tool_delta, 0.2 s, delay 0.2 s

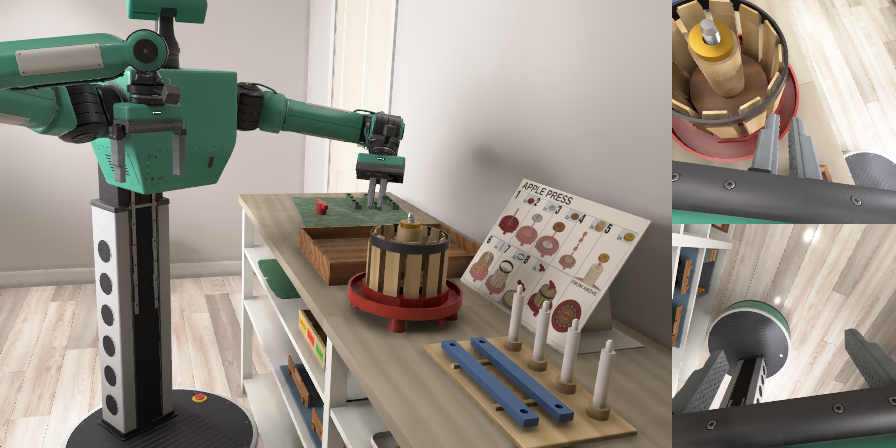R -323 209 1100, 0 100 0, -64 0 -77, 110. L 104 313 1381, -12 75 -65, -99 -2 16, 10. Base. Camera 530, 1 26 97, 100 -5 0

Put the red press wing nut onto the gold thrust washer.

R500500500 L393511426505487493500 B500500500
